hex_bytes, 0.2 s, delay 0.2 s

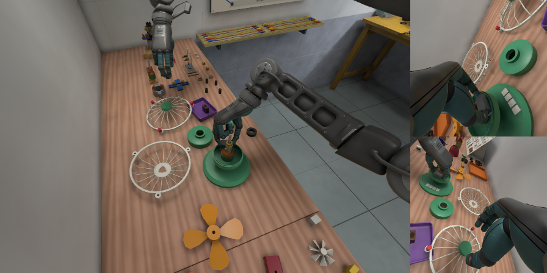R -134 361 626, 0 100 0, -10 0 -99, 54, tips 15 12 125, 24 82 125, 6 81 125, -10 40 66. L 61 465 372, 3 92 -39, 100 0 8, 16, tips 14 -26 124, 15 -68 125, 7 -45 63, -10 -43 55. Base. Camera 560, -1 76 64, 100 1 0

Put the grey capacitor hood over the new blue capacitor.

8088058078008008006FE800800800800800800800800800800800800806804804800800800FCD7FE81A8077FA7E7806800800800800800800800800800
